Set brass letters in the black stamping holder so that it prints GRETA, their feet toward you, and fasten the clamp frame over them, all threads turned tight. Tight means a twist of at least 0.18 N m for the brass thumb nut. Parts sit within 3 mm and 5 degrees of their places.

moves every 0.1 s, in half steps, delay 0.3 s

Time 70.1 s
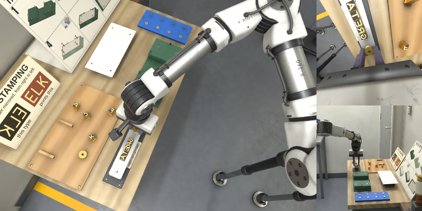C566 R499684309500600500420500560025e571592354

R502500501501502498510
R502500501501502498507
hold
R501500503500500500500
hold
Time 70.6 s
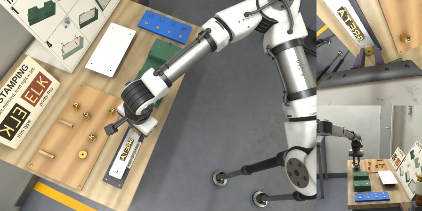C566 R499684309500600500423500564025e571592353

R500500500
R501500498500474500500
R501500498500426500500e501506503
R500500500500390500500
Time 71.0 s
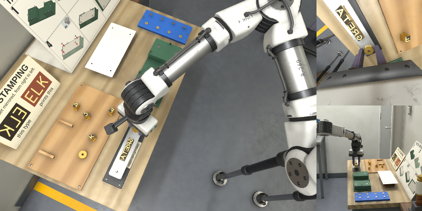C566 R499684309500600500423500564032e571592354

R499500502502378501500e502514504
R499500502502378501500
R500500500500378500500e502514504
R501500498500378500500
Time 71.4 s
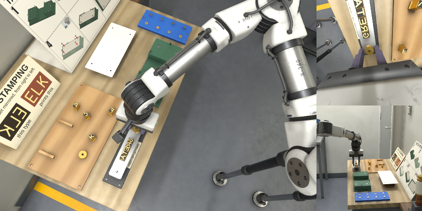C566 R499684309500600500401500512032e572595354

R500500500500378500500e501512503
R500500500501378498500
R500500500502378501500e499512502
R500500500502378501500
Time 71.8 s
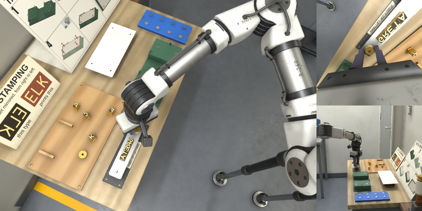C566 R499683309500600500429500430032e573598355

R500500500500378500500e503508502
R500500500500378500500
R500500500500378500500e502506501
R500500500500378500500
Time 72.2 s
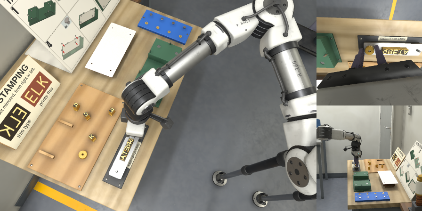C566 R499683309500600500511500401032e573601356

R500500500502378501500e497510501
R500500500502378501500
R500500500502378501500e502506501
R500500500500378500500
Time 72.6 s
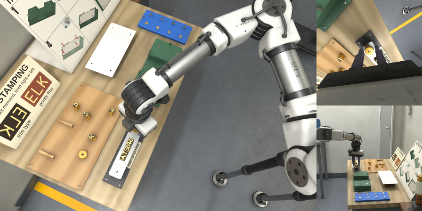C566 R499683309500600499584500446032e573603357

R500500500500378500500e502504501
R500500500500378500500
R500500500502378501500e497506501
R500500500502404501468
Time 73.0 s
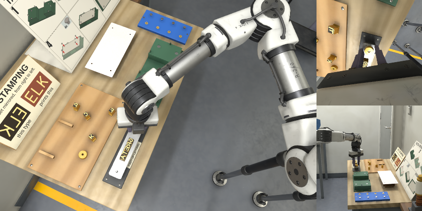C566 R499683309500600500594500533032e574605357

R500502500500452500500
hold
hold
hold
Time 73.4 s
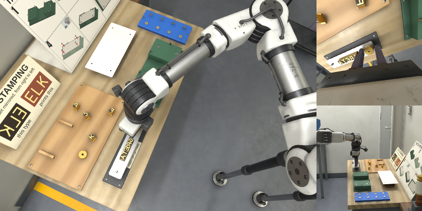C566 R499683309500600500546500589032e574606357

hold
R502500501500526500500
R502500501500574500500e499490497
R502500501500610500500
